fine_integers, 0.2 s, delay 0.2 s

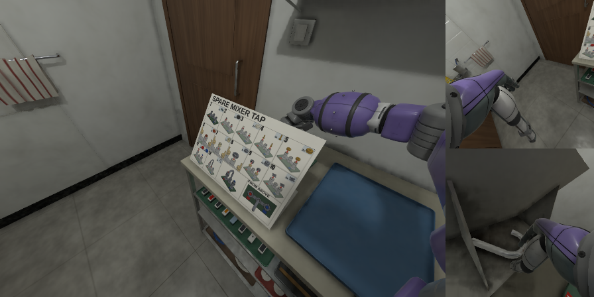R 474 -346 76, -23 19 -95, 65 76 0, 23, tips 15 21 125, 15 73 126, 6 43 75, -10 40 67. L 402 291 319, 0 0 -100, -100 0 0, 96, tips 15 12 123, 21 -106 124, 4 -106 125, -13 -107 122. Base. Head -24 41. Camera 159 -35 484, 69 -31 -66, -41 -91 0
47403,-34634,7602,-9828,-26753,-1477,2261,1495,2061,12470,1546,7300,12581,604,4344,7469,-977,4010,6654,40157,29077,31922,22218,-22204,45,9600,1507,1203,12308,2107,-10568,12423,401,-10621,12529,-1251,-10690,12154,0,0,0,-4214,7146

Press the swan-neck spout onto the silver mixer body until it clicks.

47622,-32258,4548,-9328,-26474,-1693,2282,1506,2039,12472,1536,7307,12578,598,4347,7510,-976,4009,6682,40152,29091,31937,22211,-22204,49,9600,1507,1203,12308,2107,-10567,12423,401,-10620,12530,-1251,-10691,12154,-2,5,0,-4216,7148
